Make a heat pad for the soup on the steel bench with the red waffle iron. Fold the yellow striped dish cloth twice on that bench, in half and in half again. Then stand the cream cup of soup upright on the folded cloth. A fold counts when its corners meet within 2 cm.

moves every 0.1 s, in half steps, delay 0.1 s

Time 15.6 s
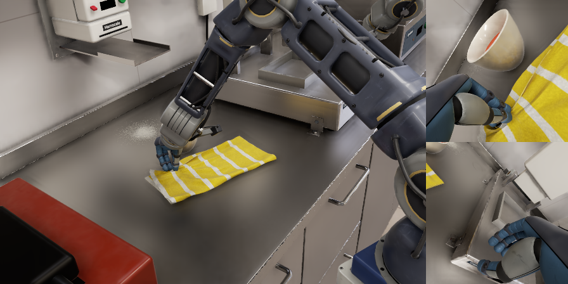C531 R578598490500600500442500581024t513521605i518558605m503558605r490558602e634497424 L467643464498600503553504415000t511467606i518462604m503458607r490461603e525534415

hold
hold
R501500498
hold
hold
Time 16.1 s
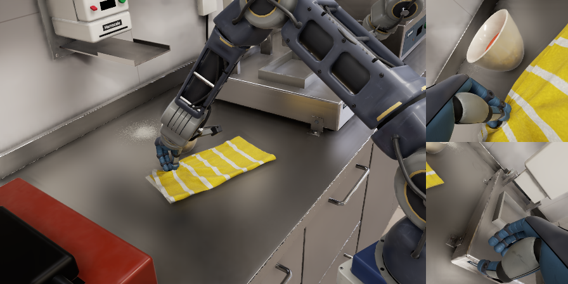C531 R577599490500600500442500581024t513521605i518558605m503558605r490558602e634497424 L467643464498600503553504415000t510463605i518462604m503458607r490461603e525534415

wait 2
L501500498t503487496i499504498m500505497r500499500
Lt503498499i500496501m500497498r499493500
L501500498t502511500i500486502m500488498r499485500
Lt503516500i500483501m500487500r500485500
Lt502514499i501486500m500488500r501491500
Lt501510499i499492499r501494500
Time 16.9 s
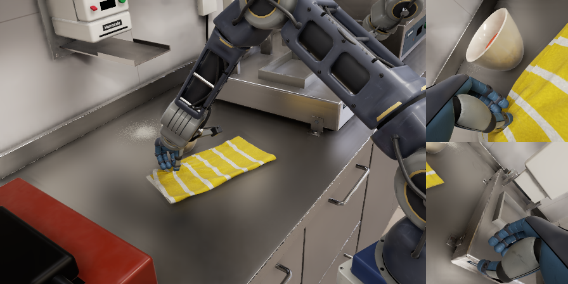C531 R578599490500600500442500581024t513521605i518558605m503558605r490558602e633497424 L467643464498600503553504415013t512473605i518449606m503447606r489447602e525535416

Lt500506499r500496500
L501498498500502500500t500505500i499496500m500497500r500495500
L503498495500506500500t500502500
L504498493500508500500t500503500i500495500m500496499r500495500
L502498492500510500500m501497500
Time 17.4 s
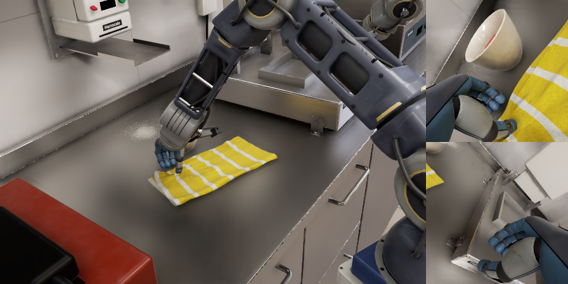C531 R578599490500600500442500581024t513521605i518558605m503558605r490558602e633497424 L467643463498600503551503414028t513481604i518441605m503441605r490441602e525534415

L502498492500512500500t500505500i500495500m501495500r500495500
L502498492500512500500m500496500
L502498492500512500500t500505500i500495500m500495500r500495500
L501498491500512500500
L500498493500510500500
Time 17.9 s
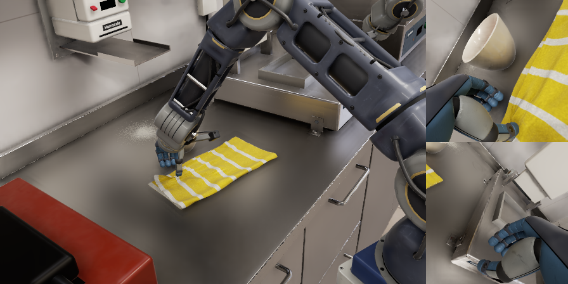C531 R578599490500600500442500581024t513521605i518558605m503558605r490558602e633497424 L468643462498600503541503409040t512486604i518434605m503434605r490434603e523534414

L500498496500506500500
L502496497500504500500
L501482498500508500500
L498466496498516499500
L485454482498526499500
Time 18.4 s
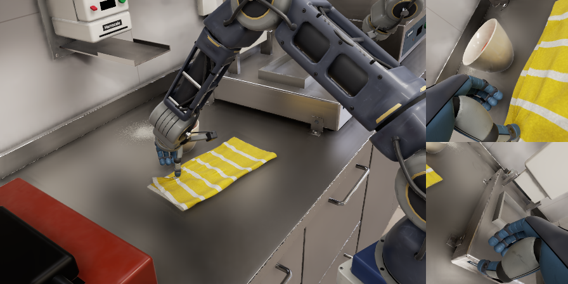C531 R577599490500600500442500581024t513521605i518558605m503558605r490558602e633497424 L467641461499600503533503406042t512488604i518433605m504433605r490432603e522534412

L473450468497530498500
L471460467497528498500
R501498498 L478474471497520501500
L489488484498512499500
L497494494
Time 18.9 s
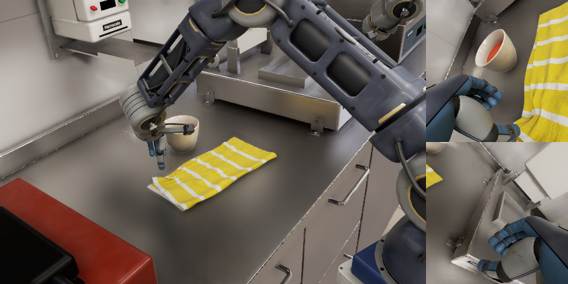C531 R577599490500600500442500581024t513521605i518558605m503558605r490558602e633497424 L461631454500600500511500401042t512488604i518433605m504433605r490432603e519531407

L501498498500500500500
hold
R499498497 L501498498500498500500i500501500m500501500r500501500
R489502496 L500500500500492500500
R473508495500498500500 L498502499502486501500
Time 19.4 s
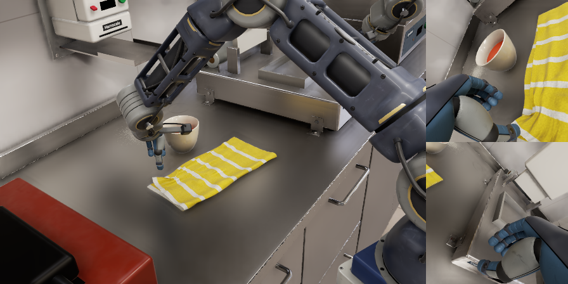C531 R577599490500600500442500581024t513521605i518558605m503558605r490558602e633497424 L461631454500600500512500401042t512488604i518433605m504434605r490433603e518531407

R449514493 L498504499502482501500
R431520492500498500500 L499504497500482500500
R417524491502496501500e414514507 L499502497500482500500
R411526489e416520508 L499502497500480500500
R406526486500498500500e427526517 L499504497500480500500
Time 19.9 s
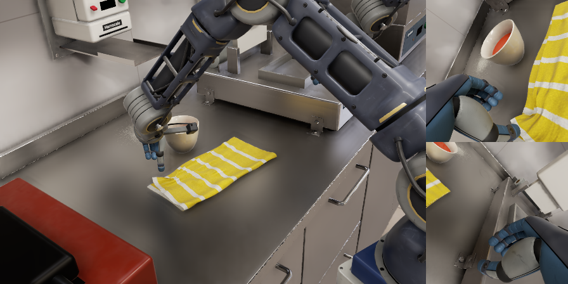C531 R560605489500600500439500580024t513521605i518558605m503558605r490558602e617499426 L460632454500600500528500404042t512488604i518434605m504434605r490433603e520530407

R405526488500498500500 L498502499500482500500
R407530489500496500500 L498502499500482500500
R409534488 L499504497500482500500
R412540488502498501500 L499504497499482502500
R414544489502496501500 L498502499499482502500
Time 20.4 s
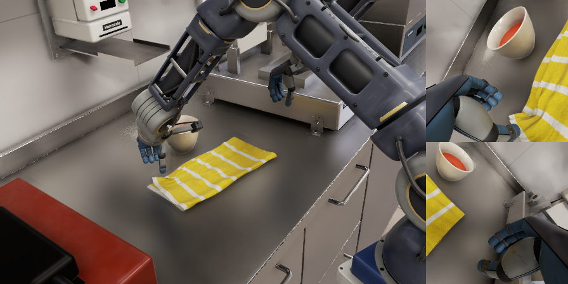C531 R534614486501600500438501578024t513521605i518558605m503558605r490558602e600508433 L460634453500600500545500410042t512488604i518434605m504434605r490433603e521530408

R418552489 L498502499500482500500
R424558487499498502500 L499504497500482500500
R425560488499496502500 L499504497500480500500
R429558491 L499502497500480500500
R441550490502498501500 L499502497500482500500
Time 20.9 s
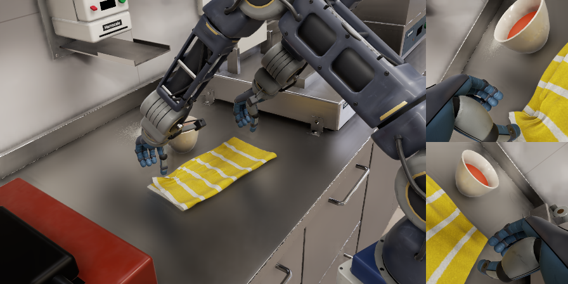C531 R512630483500600499435501576024t513521605i518558605m503558605r490558602e584523440 L459635453500600500560500420042t512488604i518434605m504434605r490433603e523529409

R454542491502498501500 L499504497500482500500
R471534494 L499504497500482500500
R485530498 L498502499500482500500
R494526499 L498502499500482500500
R498524499 L499502497500482500500
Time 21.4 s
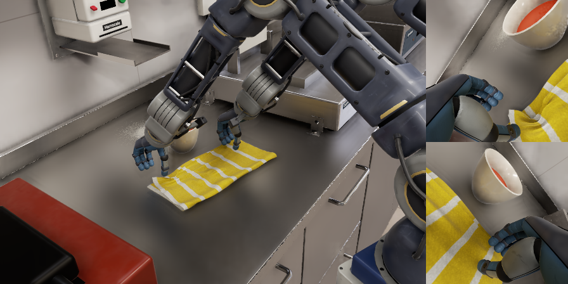C531 R502641482500600500434500575024t513521605i518558605m503558605r490558602e574535442 L458637453501600500573500432042t512488604i518434605m504434605r490433603e525530411

R501514498 L501502498500488500500
L501500498
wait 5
R503498499
Rt500499500
hold
hold
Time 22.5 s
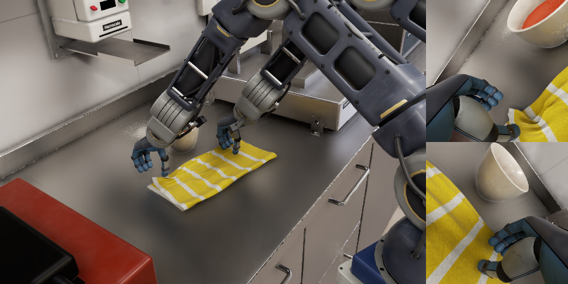C531 R502643482500600500434500576024t512521604i518557605m503558605r490558602e573537442 L458637453501600500577499437042t512488604i518434605m504434605r490433603e526530413

R503500499 L503508499501500503500
L501516498502500504500
L501520498502500504500
Rt500501500i500500501 L499518497
L501518498
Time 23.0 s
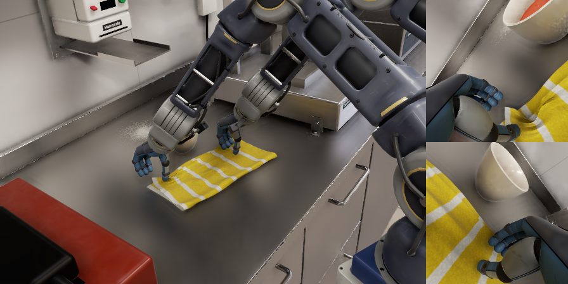C531 R502644482500600500434500576024t513521604i518557605m503557605r490558602e573537443 L458641453499600501577502437042t512488604i518434605m504434605r490433603e529534417

L501514498502500501500
R501502498
Ri500501500
L501500498t500499501
hold
Ri500502500 Lt500495500i500505500m500505500r500505500
Rt500499500 L504500498t500495500
